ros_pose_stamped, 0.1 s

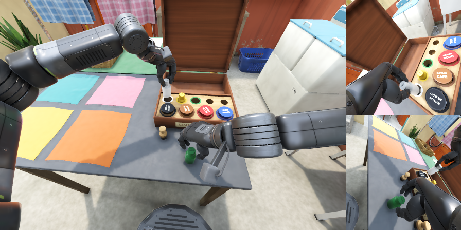R 337 -34 882, 0 0 -100, 65 76 0, 38, tips 15 20 124, 24 73 125, 6 73 125, -10 40 66, -22 39 60. L 586 73 958, 0 1 -100, -82 58 1, 17, tips 16 -28 124, 24 -60 126, 6 -61 126, -10 -43 56, -22 -42 51. Base. Head 5 42. Camera 145 7 1281, 64 6 -77, 9 -100 -1
right_pose: {position: {x: 0.3366, y: -0.0343, z: 0.8817}, orientation: {x: -0.346, y: -0.938, z: -0.001, w: 0.000}}
right_gripper: {position: 0.0382}
right_thumb: {thumb_x: 0.0149, thumb_y: 0.0200, thumb_z: 0.1243}
right_index: {index_x: 0.0239, index_y: 0.0730, index_z: 0.1252}
right_middle: {middle_x: 0.0061, middle_y: 0.0734, middle_z: 0.1252}
right_ring: {ring_x: -0.0100, ring_y: 0.0402, ring_z: 0.0662}
right_little: {little_x: -0.0217, little_y: 0.0389, little_z: 0.0595}
left_pose: {position: {x: 0.5858, y: 0.0732, z: 0.9585}, orientation: {x: -0.459, y: 0.888, z: 0.004, w: 0.002}}
left_gripper: {position: 0.0171}
left_thumb: {thumb_x: 0.0157, thumb_y: -0.0283, thumb_z: 0.1242}
left_index: {index_x: 0.0235, index_y: -0.0598, index_z: 0.1257}
left_middle: {middle_x: 0.0062, middle_y: -0.0609, middle_z: 0.1256}
left_ring: {ring_x: -0.0101, ring_y: -0.0434, ring_z: 0.0558}
left_little: {little_x: -0.0217, little_y: -0.0416, little_z: 0.0506}
base: {forward: 0.0000, left: 0.0000, turn_left: 0.000}
head: {pan: 0.086, tilt: 0.735}

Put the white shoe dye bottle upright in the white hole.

right_pose: {position: {x: 0.3369, y: -0.0333, z: 0.8736}, orientation: {x: -0.346, y: -0.938, z: -0.001, w: 0.000}}
right_gripper: {position: 0.0384}
right_thumb: {thumb_x: 0.0150, thumb_y: 0.0192, thumb_z: 0.1243}
right_middle: {middle_x: 0.0061, middle_y: 0.0734, middle_z: 0.1251}
right_ring: {ring_x: -0.0100, ring_y: 0.0400, ring_z: 0.0655}
right_little: {little_x: -0.0215, little_y: 0.0388, little_z: 0.0595}
left_pose: {position: {x: 0.5868, y: 0.0725, z: 0.9459}, orientation: {x: -0.459, y: 0.888, z: 0.004, w: 0.001}}
left_gripper: {position: 0.0021}
left_thumb: {thumb_x: 0.0158, thumb_y: -0.0432, thumb_z: 0.1202}
left_index: {index_x: 0.0226, index_y: -0.0532, index_z: 0.1235}
left_middle: {middle_x: 0.0058, middle_y: -0.0535, middle_z: 0.1226}
left_ring: {ring_x: -0.0102, ring_y: -0.0431, ring_z: 0.0557}
left_little: {little_x: -0.0211, little_y: -0.0412, little_z: 0.0509}
base: {forward: -0.0001, left: -0.0002, turn_left: 0.000}
